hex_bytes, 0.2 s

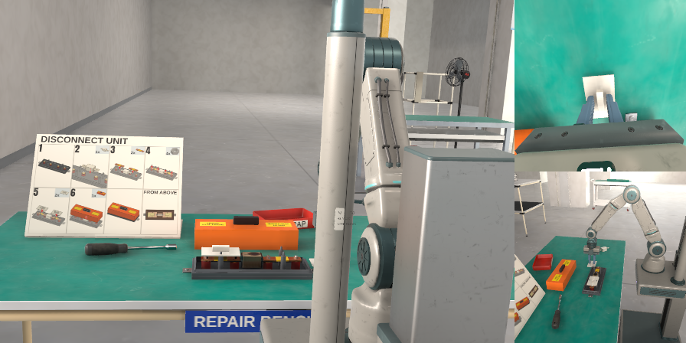R 199 469 1384, 0 100 0, 9 0 -100, 22. Base. Camera 1339, 1 18 98, 100 -4 0

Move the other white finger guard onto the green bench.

800801793800800800CD2800800800
